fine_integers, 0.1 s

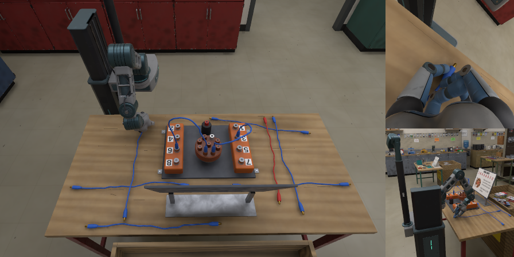R 127 -326 25, 1 65 -76, 99 -11 -8, 10, tips 0 -14 159, -15 0 130, 0 15 157, 23 0 97. Base. Camera 390 -1143 990, 1 62 -78, 100 -1 0
12737,-32571,2467,-19230,-16691,-6236,964,0,-1355,15899,-1479,0,12968,0,1509,15747,2270,0,9704,0,0,0

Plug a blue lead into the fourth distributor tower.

12741,-32171,6446,-19316,-16764,-6146,0,0,148,15123,-1723,0,12715,0,-313,14756,2346,0,9936,1,-1,1
